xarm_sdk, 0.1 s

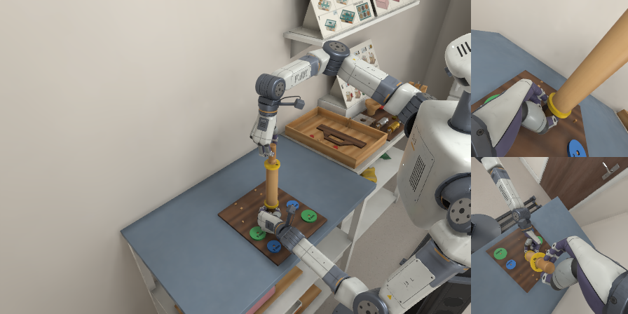R 530 -143 364, -18 -39 -90, 37 82 -43, 24, tips 14 27 124, 24 65 125, 6 67 126, -10 42 56, -22 42 51. L 532 -138 67, -6 -92 -38, -100 7 0, 11, tips 15 -27 124, 16 -61 125, 7 -45 63, -10 -42 56, -22 -41 51. Base. Camera 480 733 1009, 16 -77 -61, -99 -16 -5
right.set_servo_cartesian([530.1, -143.0, 363.7, -154.3, -0.1, 155.8])
right.set_gripper_position(210)
right.move_thumb(14.5, 27.3, 124.1)
right.move_index(23.7, 64.6, 125.1)
right.move_middle(6.1, 67.3, 125.7)
right.move_ring(-9.8, 41.8, 56.2)
right.move_little(-21.9, 41.7, 51.1)
left.set_servo_cartesian([531.6, -138.4, 67.3, 180.0, -67.9, -93.8])
left.set_gripper_position(95)
left.move_thumb(14.7, -27.1, 123.8)
left.move_index(15.6, -60.7, 125.1)
left.move_middle(6.7, -44.9, 63.1)
left.move_ring(-10.0, -42.4, 56.1)
left.move_little(-21.6, -41.5, 51.3)
base.move(0.0, 0.0, 0.0)

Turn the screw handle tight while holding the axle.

right.set_servo_cartesian([530.6, -143.3, 363.7, -153.9, 0.1, 123.3])
right.set_gripper_position(77)
right.move_thumb(16.5, 38.3, 121.1)
right.move_index(22.7, 60.6, 124.1)
right.move_middle(6.1, 59.3, 122.7)
right.move_ring(-10.7, 43.5, 55.5)
right.move_little(-21.5, 41.6, 51.4)
left.set_servo_cartesian([531.7, -138.9, 67.3, 180.1, -67.9, -93.9])
left.set_gripper_position(0)
left.move_thumb(19.2, -63.0, 108.9)
left.move_index(22.5, -26.4, 107.1)
left.move_middle(6.6, -44.9, 63.0)
left.move_ring(-10.1, -42.6, 55.7)
left.move_little(-21.1, -41.5, 51.3)
base.move(0.0, 0.1, 0.0)
